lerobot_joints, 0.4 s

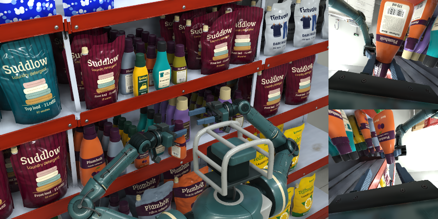R joints 87 63 -40 115 137 -48 -18, 372 -119 1263, 21 98 -5, -98 21 0, 68. L joints 104 43 -62 117 112 -35 7, 363 -33 1241, 18 -97 -13, 98 18 -1, 39. Torso joints 283. Base. Camera -830 854 2121, 73 -50 -47, -56 -83 0
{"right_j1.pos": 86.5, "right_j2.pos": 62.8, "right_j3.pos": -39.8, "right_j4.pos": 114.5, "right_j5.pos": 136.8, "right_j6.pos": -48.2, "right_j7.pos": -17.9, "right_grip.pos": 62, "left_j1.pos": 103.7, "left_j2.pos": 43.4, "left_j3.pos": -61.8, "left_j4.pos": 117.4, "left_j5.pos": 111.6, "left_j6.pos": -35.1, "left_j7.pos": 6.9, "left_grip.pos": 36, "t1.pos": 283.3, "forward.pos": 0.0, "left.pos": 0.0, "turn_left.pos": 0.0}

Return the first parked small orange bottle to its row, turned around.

{"right_j1.pos": 84.5, "right_j2.pos": 57.6, "right_j3.pos": -36.2, "right_j4.pos": 108.4, "right_j5.pos": 145.9, "right_j6.pos": -57.5, "right_j7.pos": -25.8, "right_grip.pos": 62, "left_j1.pos": 98.6, "left_j2.pos": 35.1, "left_j3.pos": -58.0, "left_j4.pos": 110.9, "left_j5.pos": 120.0, "left_j6.pos": -38.6, "left_j7.pos": -6.3, "left_grip.pos": 0, "t1.pos": 283.8, "forward.pos": 0.0, "left.pos": 0.0, "turn_left.pos": 0.0}
